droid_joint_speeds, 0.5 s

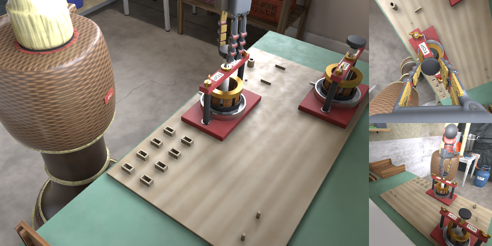R joints -9 10 33 94 0 44 146, 556 82 1006, 0 0 -100, 68 -73 0, 52. Torso joints 265. Camera 663 -780 1530, -19 70 -69, 96 26 0

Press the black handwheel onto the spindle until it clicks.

[0.00, -0.03, -0.02, 0.01, 0.00, 0.04, 0.00, 0.68, 0.000]
